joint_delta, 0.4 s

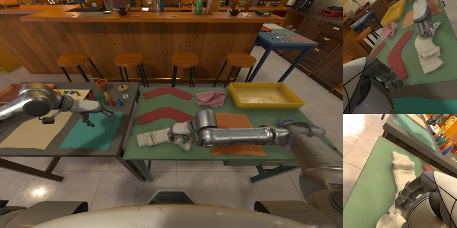R joints 44 49 -74 136 40 -59 24, 422 -37 821, -1 -3 -100, 31 95 -3, 46, tips 13 19 134, 25 82 136, 6 82 135, -11 83 131. L joints 7 83 -9 134 92 -57 -16, 461 343 940, 0 0 -100, -50 87 0, 69, tips 12 -8 134, 25 -94 135, 7 -93 135, -11 -94 131. Torso joints 703. Base. Head 0 50. Camera 129 2 1397, 64 0 -77, 0 -100 0

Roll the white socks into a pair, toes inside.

R497500499498498503498495t500505500i500497500m500499500r500495500 L501500500500500500500501t500500500i500500500m500500500r500500500 B500500500
